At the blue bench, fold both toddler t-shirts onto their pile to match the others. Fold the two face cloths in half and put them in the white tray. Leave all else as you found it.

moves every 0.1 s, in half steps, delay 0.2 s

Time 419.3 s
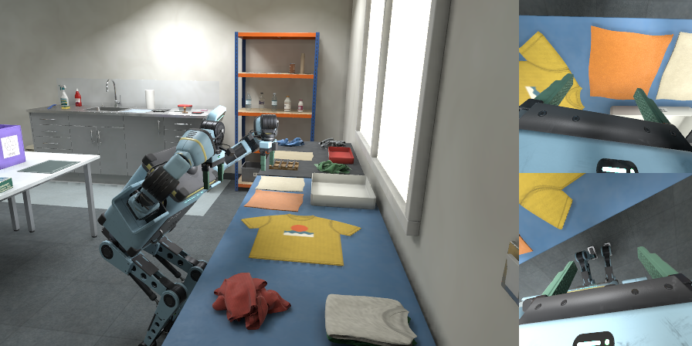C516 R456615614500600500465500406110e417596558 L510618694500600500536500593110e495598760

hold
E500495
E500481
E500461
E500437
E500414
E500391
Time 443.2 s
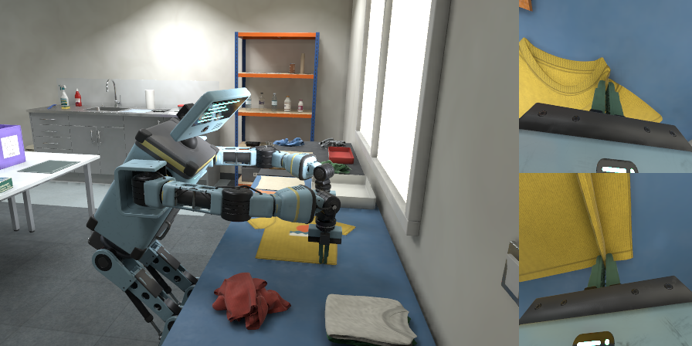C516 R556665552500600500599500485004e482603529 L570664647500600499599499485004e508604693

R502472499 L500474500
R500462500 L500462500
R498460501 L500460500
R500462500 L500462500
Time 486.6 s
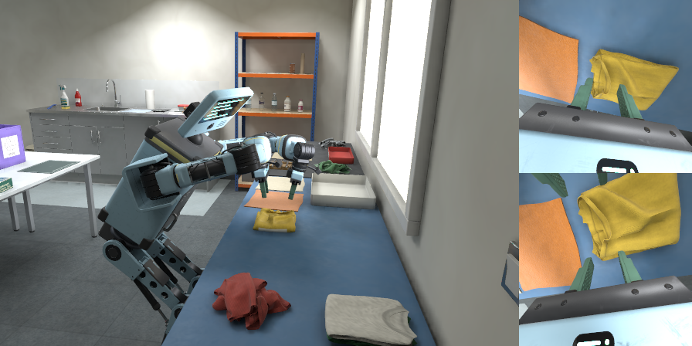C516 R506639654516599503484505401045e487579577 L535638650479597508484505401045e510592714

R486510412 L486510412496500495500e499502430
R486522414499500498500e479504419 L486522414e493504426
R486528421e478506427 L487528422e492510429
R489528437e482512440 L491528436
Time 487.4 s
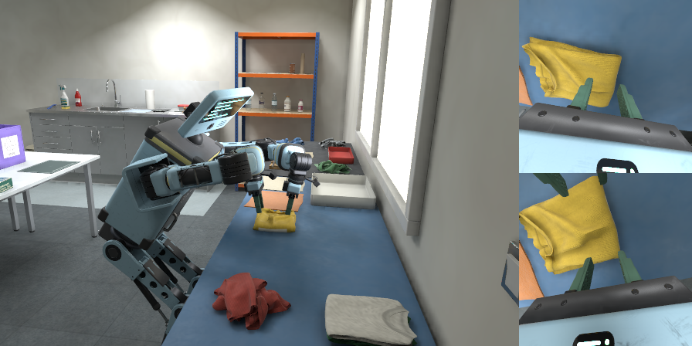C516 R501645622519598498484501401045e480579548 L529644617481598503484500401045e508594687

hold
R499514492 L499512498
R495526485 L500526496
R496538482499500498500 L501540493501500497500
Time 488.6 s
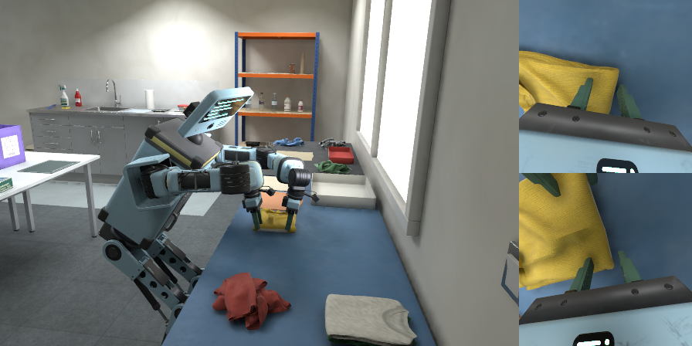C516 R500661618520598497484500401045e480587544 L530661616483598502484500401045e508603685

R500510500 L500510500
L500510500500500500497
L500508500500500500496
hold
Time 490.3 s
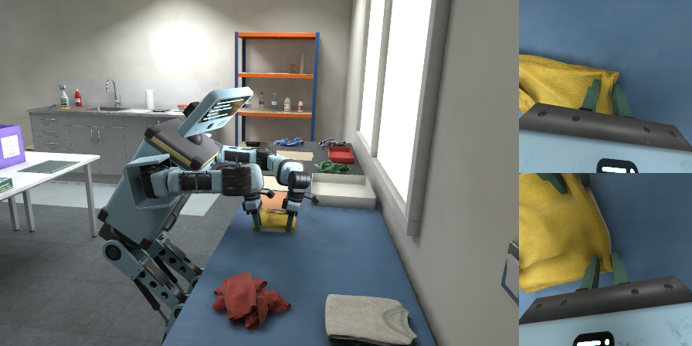C516 R500663619521598497484500401022e481590546 L530663617483598503484500401023e508605686

R502506504500500500494 L501508506500500500495e502496505
R501506506 L501508508
R501506506498500501494 L501508508501500502493
R501506508499500503494 L502508510501500502493
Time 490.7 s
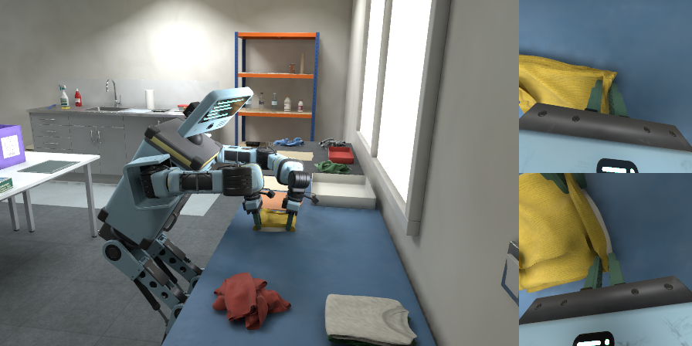C516 R500663620521598497484501401013e482590547 L530663618483599502484500401013e509604688

R502506510 L503508512
R501506508 L503508512
R501506506
hold
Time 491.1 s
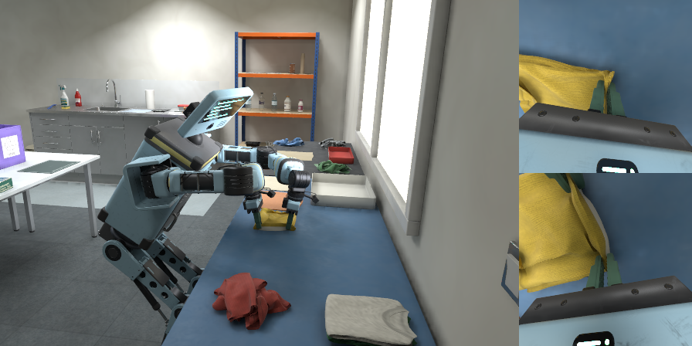C516 R500663622520598497484500401008e483590548 L530663620483598502484499401007e509604689

R500506500500500500500
hold
hold
R502492504 L502492505
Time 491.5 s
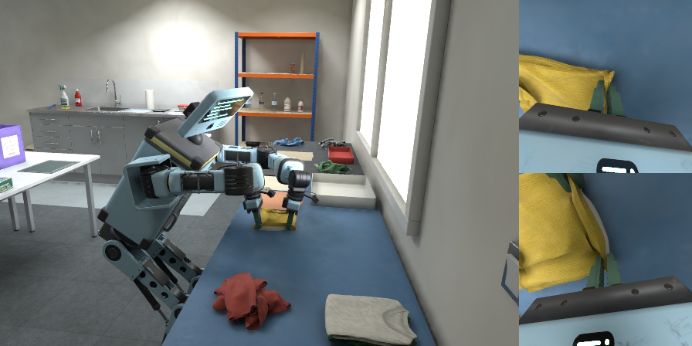C516 R500663623521598497484500401008e483590549 L530663620483598502484499401007e509604690

R502474505e498480505 L503476507
R502454510e496466506 L503458507
R503442512 L501444508
R504438509 L502438510
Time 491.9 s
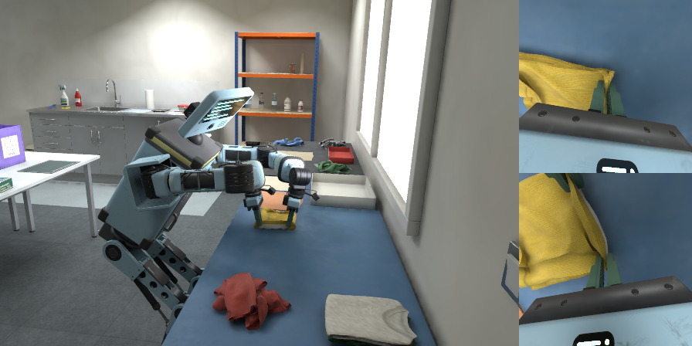C516 R501659623521598497484500401007e483588550 L531659621482598503484500401007e510603690

R505438506 L505438511500498500500
R507438506498494501500 L509438509497496499500e499462512
R508438503494490501500 L511438510494492501500
R512438501492488501500 L515438513492488501500
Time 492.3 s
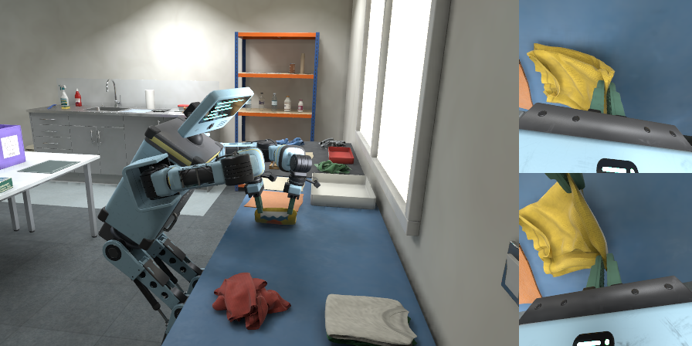C516 R502647625521598497484500401007e482581550 L531647623483598502484500401007e510597692

R516438502492488501500e493466514 L517438514492486501500
R520440500489486500500e491462515 L520440515491486500500
R521440497489486500500 L522440514489486500500
R521444497491486500500 L522444514490486502500
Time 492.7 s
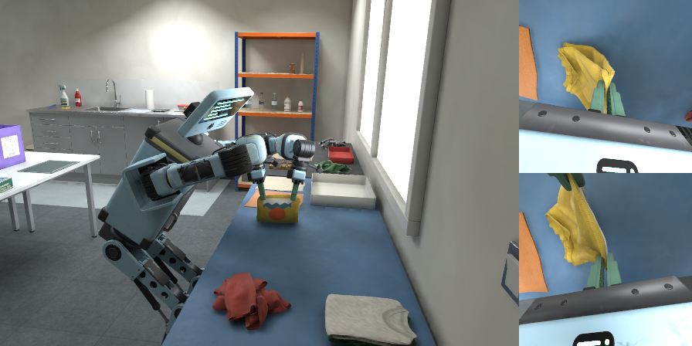C516 R504634626520598493492495400007e480574553 L535634626483598496493494400007e509590696

R523450496491486500500 L519450513491486500500
R524456494488482499500 L516456510488482499500
R523460492486478498500 L516458510486478498500
R522460490485476496500 L514462511485476496500e498482538
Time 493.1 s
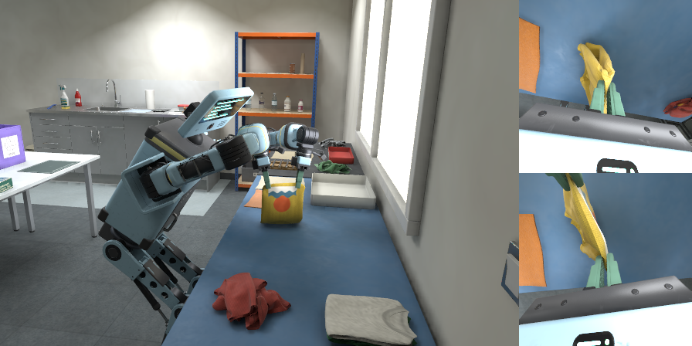C516 R510620625522597488505486401007e479568556 L540620629484598485505486401007e509585700

R521462488487476495500 L515464513485476496500
R522466486487476495500 L514466511485476496500
R523468483484476494500 L516468510485476496500
R522468481484476494500 L516468510485476496500
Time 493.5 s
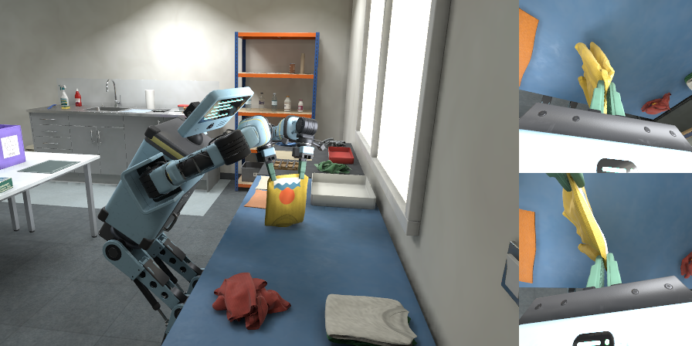C516 R515612622527594482522476406007e477564558 L543612632490595472522474406007e508582708

R523470483485476496500 L513470509485476496500
R525472482485476496500e490486498 L513472509485474496500
R525474482484476494500e489486496 L512474508485474496500
R525478482486476493500e490490493 L511476506485476496500
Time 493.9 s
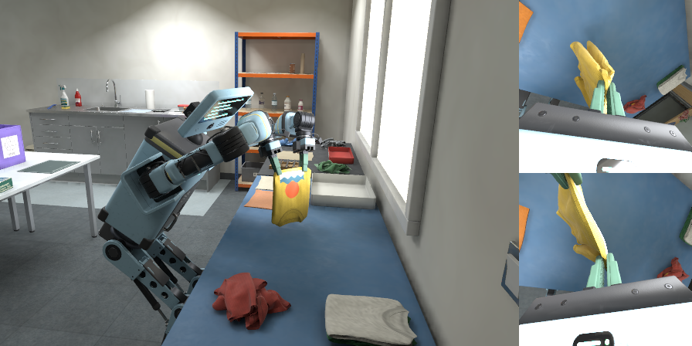C516 R520605619534591478536466413007e476562558 L545606633498592462536465414007e508581716

R526480484486474493500 L511478504487476495500
R527480486488474492500 L512480503488476492500
R529482487490476492500 L512482503489476490500e492490526
R530484489491476489500 L512484503491474489500e491488524
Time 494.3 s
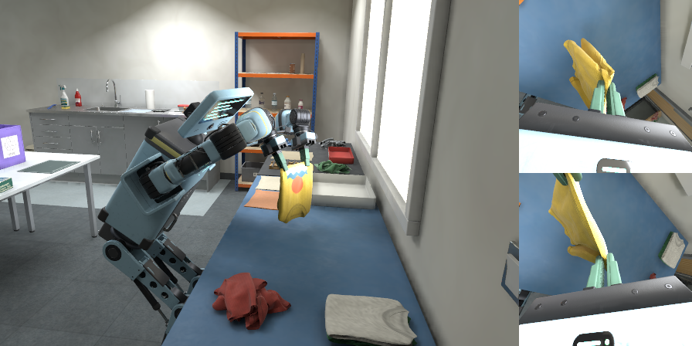C516 R526600615544586475551453428007e474559556 L548600635512587452551453428007e506581723

R530484489492474488500 L510484502492474488500e491486519
R530484489492474488500 L510484502492474488500
R530484489492474488500 L512484501491476489500
R531486490492474488500 L512484503491476491500
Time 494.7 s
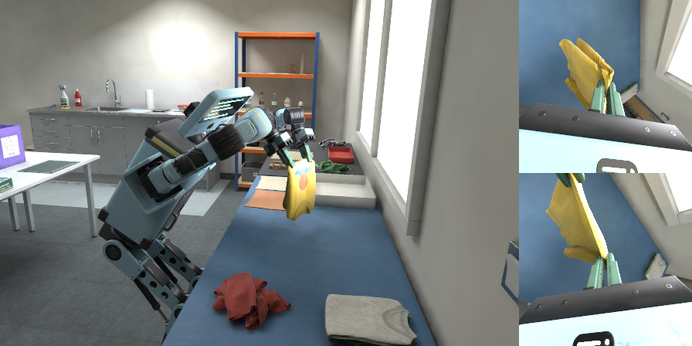C516 R533596613555581480560445442007e472559553 L551596635529582450560444442007e504578728

R533486490492474488500e498518477 L511486504493474490500
R533488490492476488500e505528476 L508486503492474488500
R534488489492476488500e503526477 L508488503492474488500
R535490491492474488500 L510488502492474488500
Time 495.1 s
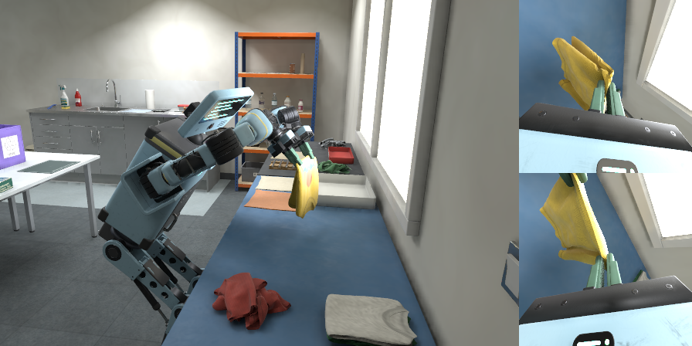C516 R540593610565574487564436458007e472562548 L553593636544576452564436458007e503576730

R533490491492474488500 L508490503492476488500
R533492491492474488500 L508490503491476489500e494484501
R534494489492476488500 L508492503491476489500
R527496492493482490500 L505496502494480492500
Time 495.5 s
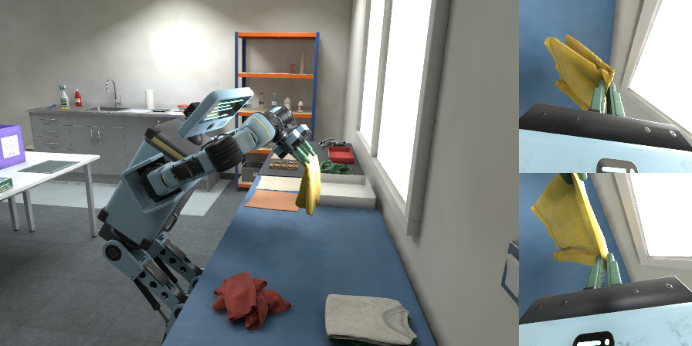C516 R547591609573568497565428475007e472566543 L555591636560568458565428475007e502574731

R519498494497486493500 L503500503498486495500
R510498498 L502498504498492496500
hold
hold
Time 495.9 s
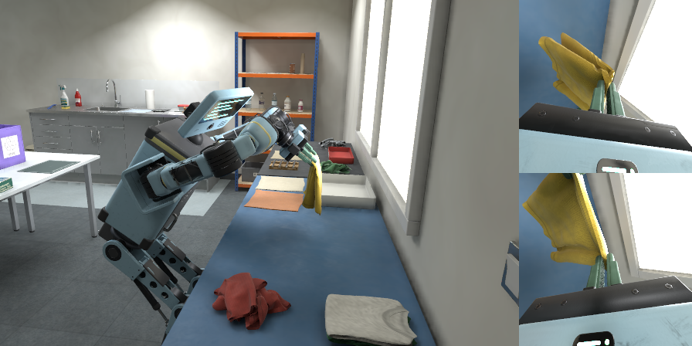C516 R553590607578563504563424486007e471569539 L556590637568563464563424486006e501572730

L500500500
hold
hold
hold
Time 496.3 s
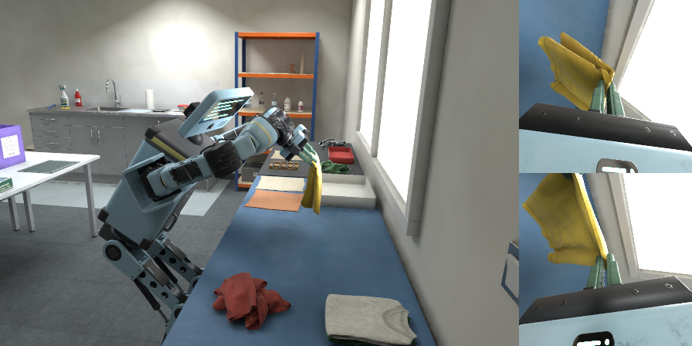C516 R553590607578563505563423486007e471570539 L556590637569563464563423487006e501572730

hold
hold
hold
hold
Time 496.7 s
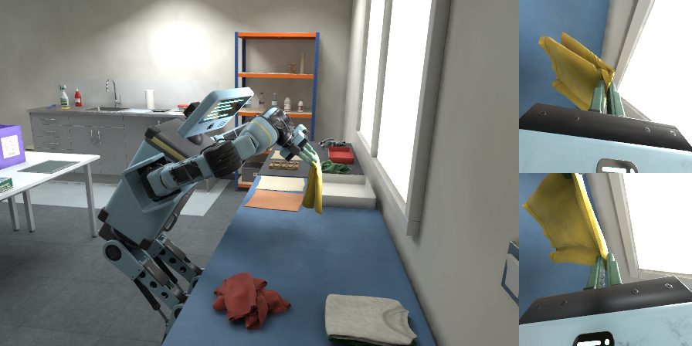C516 R553590607578563505563424486007e471570539 L556590637569563464563423487006e501572730

hold
hold
hold
B500499500
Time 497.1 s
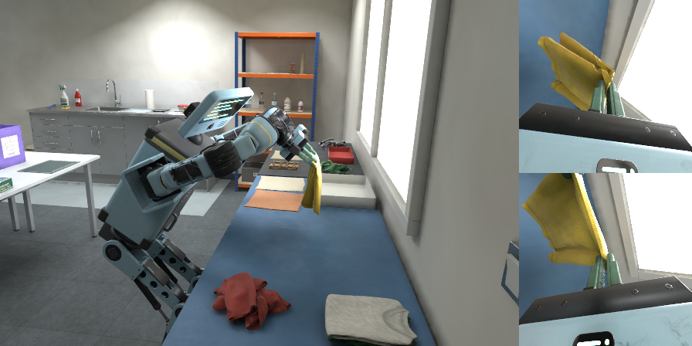C516 R553590607578563505563424486007e471570539 L556590637569563464563423487006e501572730

B501496499
B502493498
B503490497
B503487496
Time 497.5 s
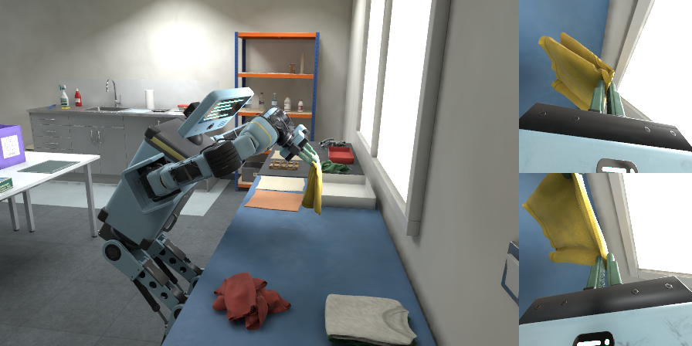C516 R553590606578563504563423486007e471570538 L556590636569563464563423487006e501572730

B504484495
B505481494
B506478494
B506476493
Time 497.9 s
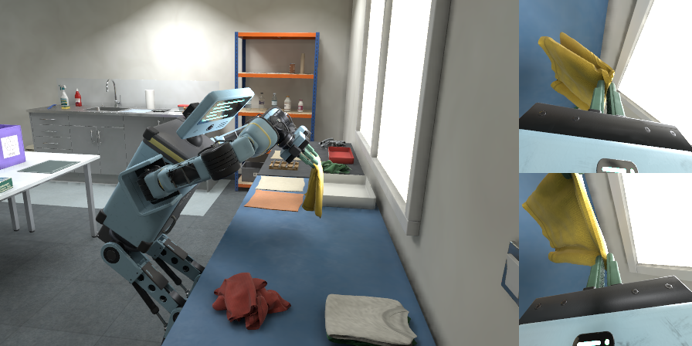C516 R553590598578563503563423485007e470570532 L557590627568563463563423486006e503572723

B507473492
B507471491
B508469491
B508467490
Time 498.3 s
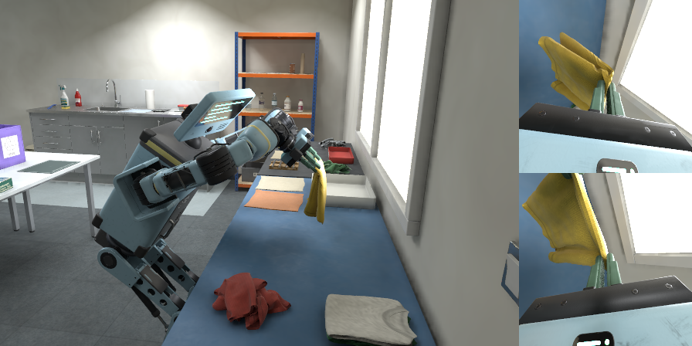C516 R553590583578563502562423483007e468570519 L557590612567563461562423484006e505572709

B509465490
B509464489
B510463489
B510462489
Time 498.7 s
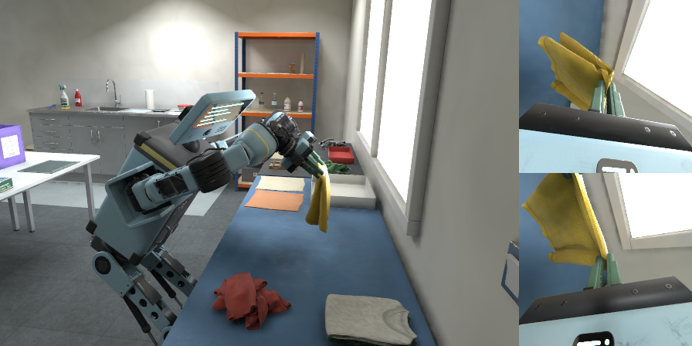C516 R552590562578563499562423482007e466570502 L557590592566563459562423483006e508572691

B510462489
B509461488
B509461488
B510462489
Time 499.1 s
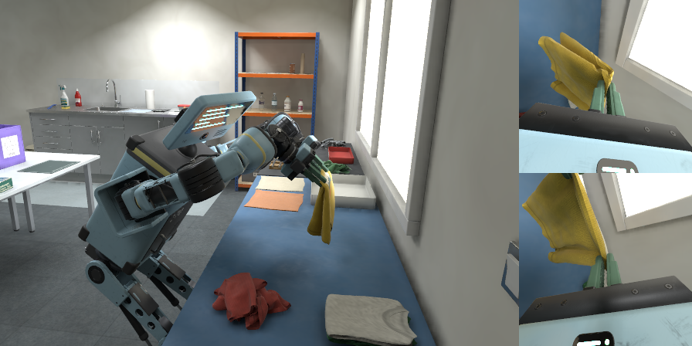C516 R550590540578563496561424479007e462570483 L557590569565563457561423480006e511572670

B510463489
B509463489
B509464489
B509465490
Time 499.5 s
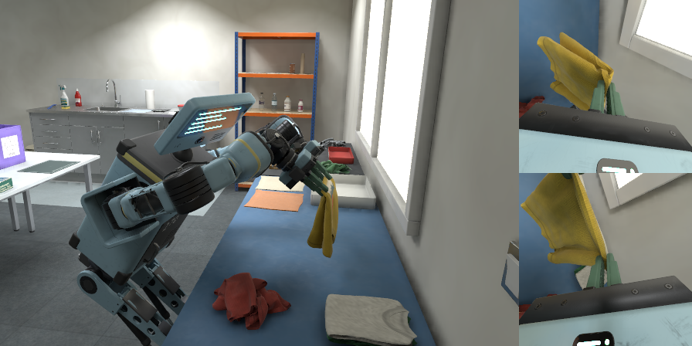C516 R548590520578563494560424477007e458570463 L555590549563563455561423478006e513572649

B508467490
B508469491
B508472491
B507474492
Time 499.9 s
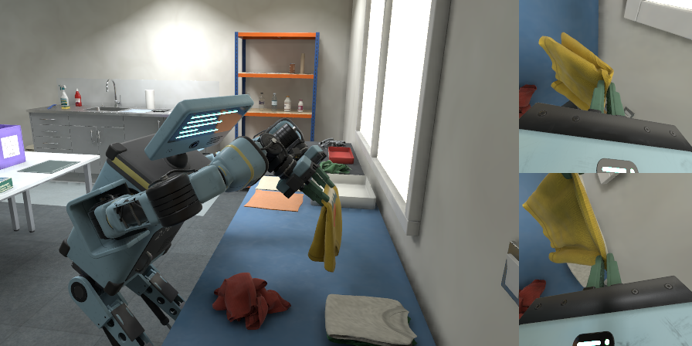C516 R545590497577563491560424475007e453570445 L553590525562563453560423476006e515572629

B506476493
B505478494
B505481494
B504485495
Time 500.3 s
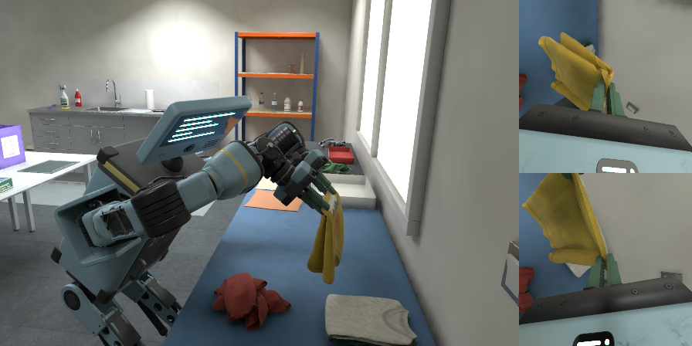C516 R542590482577563490559424474007e449570432 L551590510561563451559423475007e515572614

B503488496
B502491498
B502494499
hold
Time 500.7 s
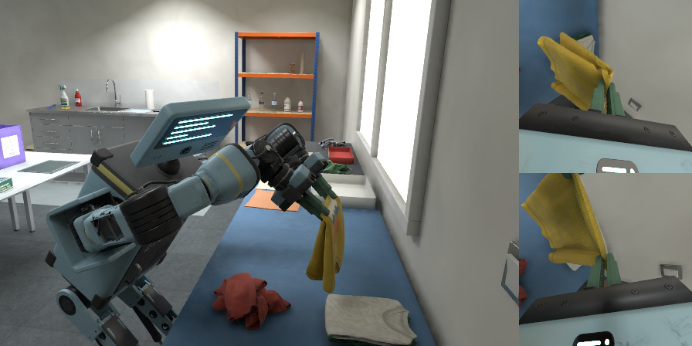C516 R541590474577563489559424473007e446570424 L550590502560563450559423474007e515572605

hold
hold
hold
hold
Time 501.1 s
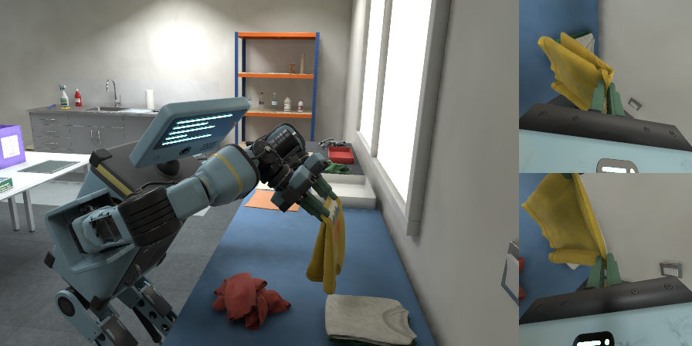C516 R540590472577563488559424473007e446570422 L550590500560563450559423474007e515572603

hold
hold
hold
R500500500
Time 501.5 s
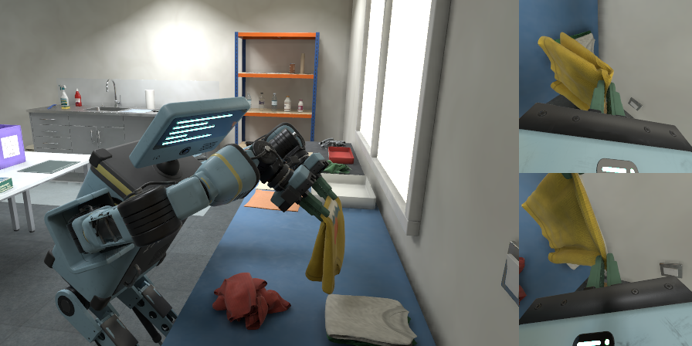C516 R540590472577563488559424473007e446570422 L550590500560563450559423474006e515572603

L500500500
hold
hold
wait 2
R510500490499498498500 L508500491499498498500
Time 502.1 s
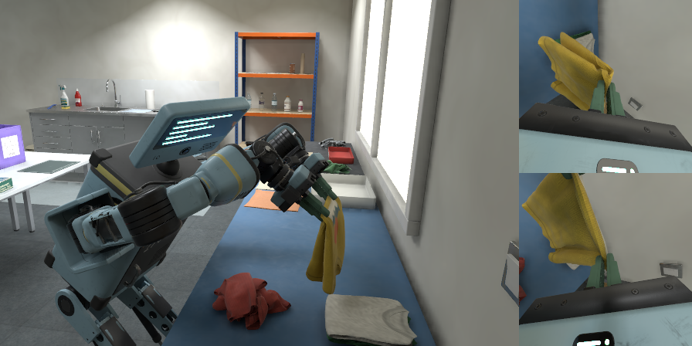C516 R540590472577563488559424473007e446570422 L550590500560563450559423474006e515572603

R525500479498496497500 L520500483499496496500
R538500470498494494500 L529500476498494494500
R547502466497494492500 L536500471497492492500
R548502465497492492500 L539502469497492492500
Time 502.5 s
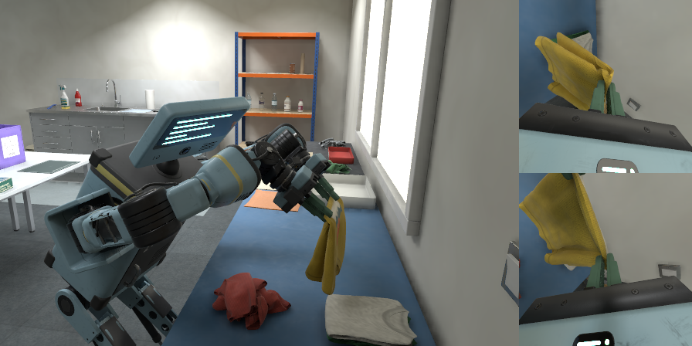C516 R543590470578562489558423475007e446571422 L552590498561562451558422475006e516572601

R550502466497492492500 L540504470498492491500
R550502466497492492500e508514501 L541504472498492491500
R549504469497492492500e511512505 L544504472497492492500
R550504471496492491500e511516505 L545504477497492492500
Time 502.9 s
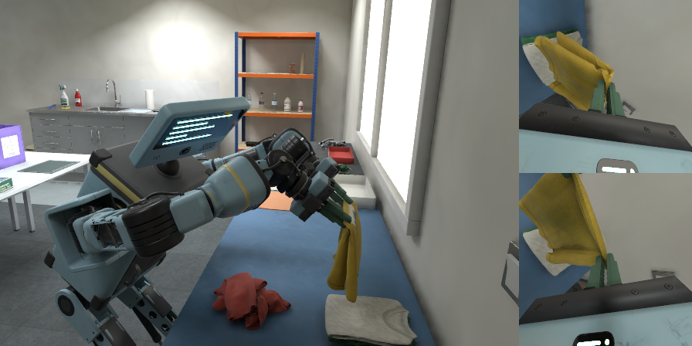C516 R554590463581558492555419479007e448575421 L560590492567557453555419480006e516573593

R550506473496492491500e516516508 L546506478498492491500
R552506477497492490500 L547506480497492490500
R551506478497494490500 L549506482496492491500
R552510479497496492500 L547510483497494492500e498508470
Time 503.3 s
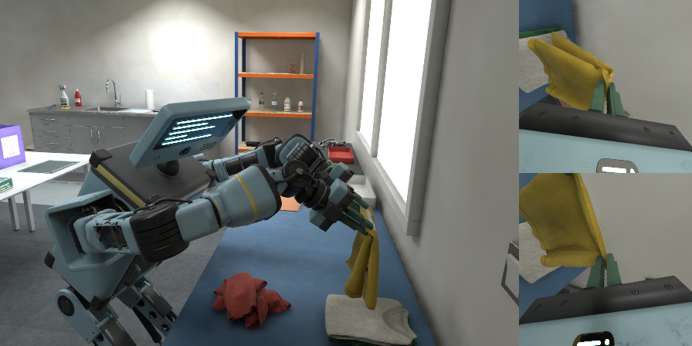C516 R565592456585553496552416485007e451578422 L570591486573553457551416484006e516575585

R553508481497498492500 L548510485498498491500
R553512481498500491500 L551512485498500491500
R553516481497500490500 L554518485498500491500
R553520481497500490500 L554520485497498490500
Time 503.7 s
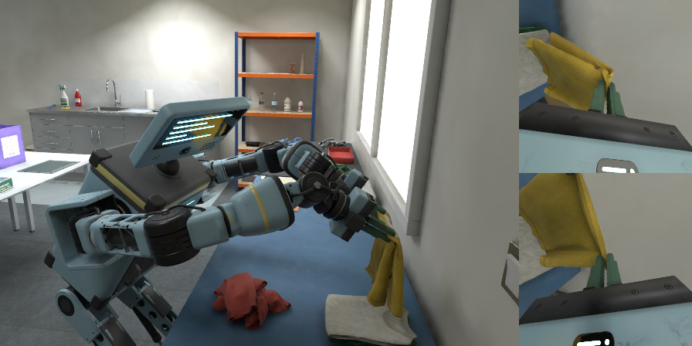C516 R576593452588548499547413488007e456583427 L580593481578547458547412488006e516577578

R551520482498502491500 L552522487497498490500
R553522484497502492500 L553526488498500491500
R552524487497500492500 L555526490497500492500
R542520489497500492500 L544520492498500494500
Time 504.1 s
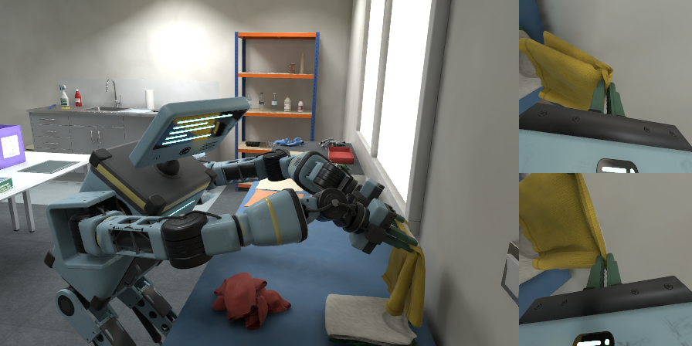C516 R586597449591542498542410489007e463588434 L590597478580542458542410489006e516583571

R527514493498502494500 L529514496498500494500
R512504496 L514506499
R504502499
hold
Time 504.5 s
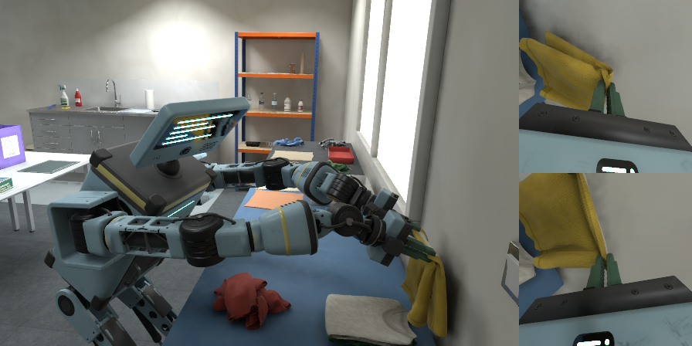C516 R597602446593537498537408491007e469592445 L601602475582537457537408491006e515589564

hold
hold
hold
hold
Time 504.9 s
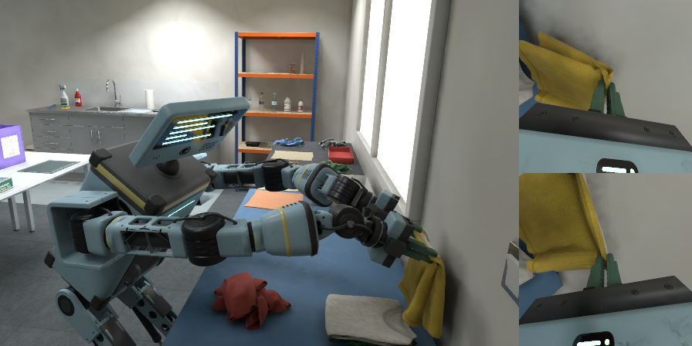C516 R597602446593537497537407491007e469593446 L602602475582537457536407491006e515589564

hold
hold
hold
hold
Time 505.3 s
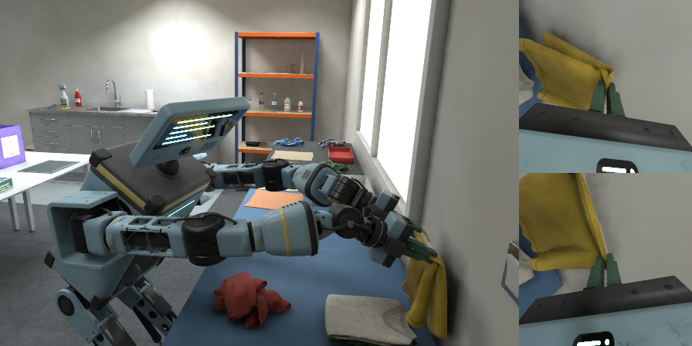C516 R597602446593537497537407491007e469593446 L602602475582536457536407491006e515589564

hold
hold
hold
hold
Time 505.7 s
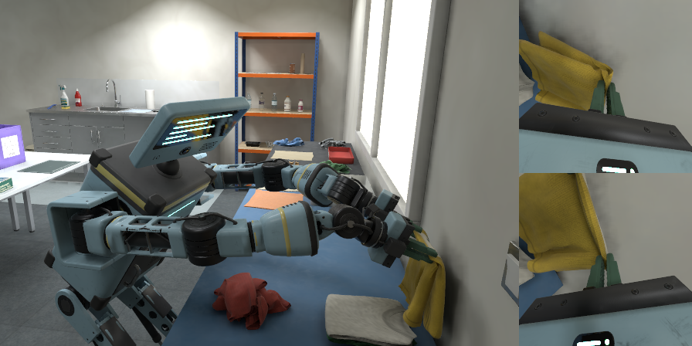C516 R597602446593537497537407491007e469593446 L602602475582536457536407491006e515589564

hold
hold
hold
hold
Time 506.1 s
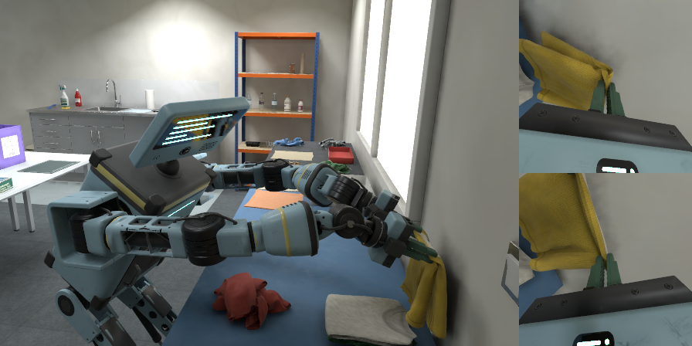C516 R597602446593537497537407491007e469593446 L602602475582536457536407491006e515589564

hold
hold
hold
hold
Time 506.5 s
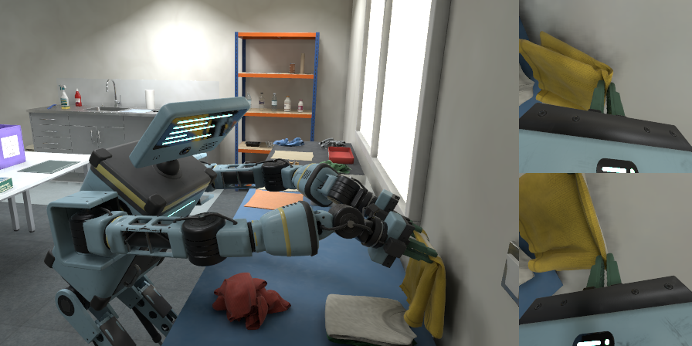C516 R597602446593537497537407491007e469593446 L602602475582536457536407491006e515589564

hold
hold
hold
hold
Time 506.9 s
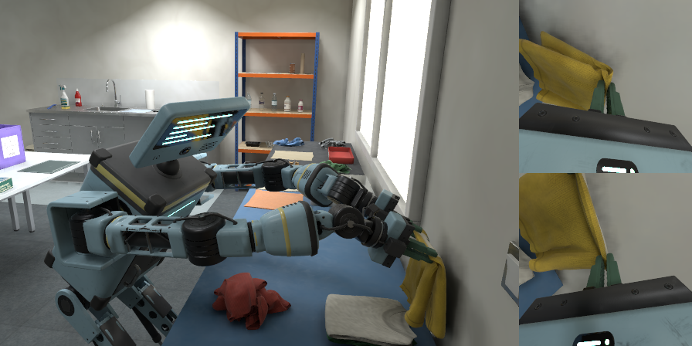C516 R597602446593537497537407491007e469593446 L602602475582536457536407491006e515589564

hold
hold
R500510500 L501510504
R500524500501500502500 L501524504501500502500
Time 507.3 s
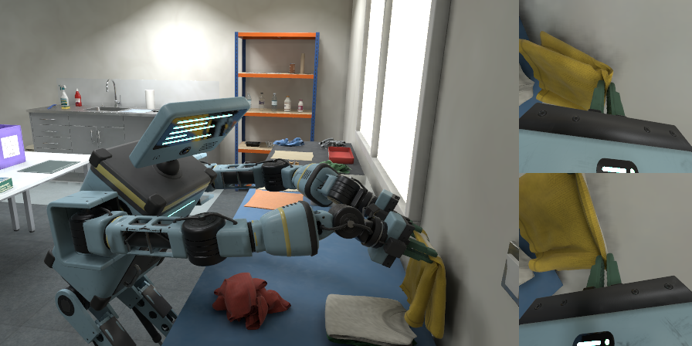C516 R597602446593537497537407491007e469593446 L602602475582536457536407491006e515589564

R500538500 L501538504502500503500
R498542501501500502500 L499544506501498504500e505514506
R497542502501500504500 L499542506501498504500e504510505
R494538502501500504500 L496536505
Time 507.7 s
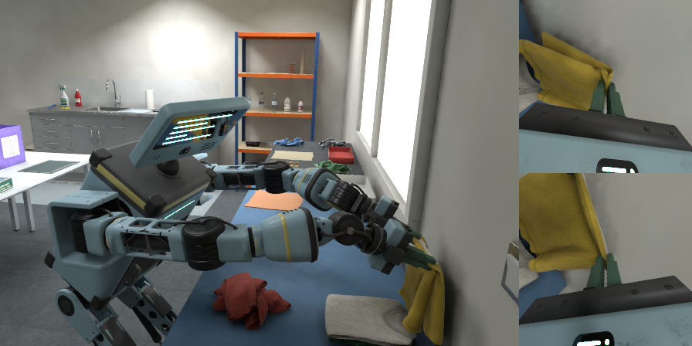C516 R597609446592538498538408490007e469595445 L602609476582538457538408490006e515591564

R486534501501502504500e489502475 L486532505501500504500
R477528502502502506500 L476526505502500506500
R465522503502500509500 L466522508502500506500
R456524505502500509500 L457522509503500508500
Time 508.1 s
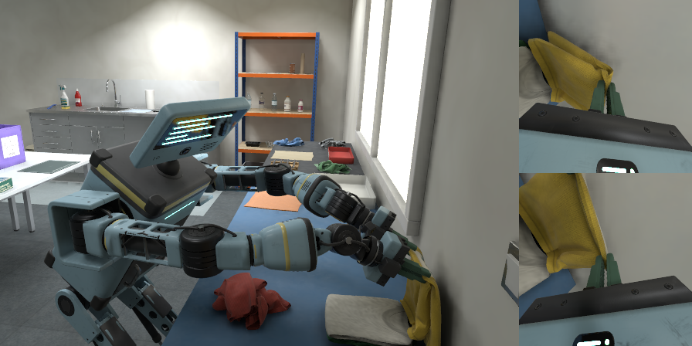C516 R595616447591541498541409490007e468598442 L600616476581541457541409490006e516594566

R453522507502500506500 L454522509503500508500
R453522507502500506500 L454522509500500507500
R456524505502500509500 L459524508500498507500
R459526505502500509500 L463526507503498508500
